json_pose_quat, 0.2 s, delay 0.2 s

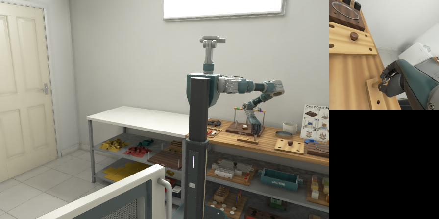R 367 -307 885, -5 -5 -100, -70 -71 7, 13, tips 15 30 124, 21 60 125, 4 57 126, -12 55 122, -28 54 110. Base. Camera -1619 -612 1523, 84 48 -23, 50 -87 1
{"arm": {"position": [0.367, -0.307, 0.885], "rotation": [0.034, 0.925, -0.378, -0.012], "gripper": 0.013, "thumb": [0.015, 0.030, 0.124], "index": [0.021, 0.060, 0.125], "middle": [0.004, 0.057, 0.126], "ring": [-0.012, 0.055, 0.122], "little": [-0.028, 0.054, 0.110]}, "base": [0.000, 0.000, 0.000]}

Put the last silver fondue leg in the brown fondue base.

{"arm": {"position": [0.368, -0.308, 0.889], "gripper": 0.000, "thumb": [0.015, 0.037, 0.122], "index": [0.021, 0.057, 0.125], "middle": [0.004, 0.057, 0.125], "ring": [-0.012, 0.053, 0.122], "little": [-0.028, 0.056, 0.109]}}
